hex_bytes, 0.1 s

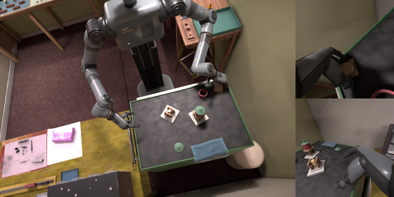R -256 1052 307, 64 71 30, 43 -1 -90, 55, tips 17 -2 124, 28 94 125, 6 44 75, -13 40 67. L 285 1152 539, 0 100 -6, -100 0 1, 44, tips 17 -5 124, 27 -88 125, 6 -44 75, -13 -40 67. Base. Camera 1167, -15 91 38, 99 17 0

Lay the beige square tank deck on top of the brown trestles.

8008008008008008006E58008008008008008008008008008008008008047FA7F7800800800C5D8007F47FF800800800800800800800800800800800800
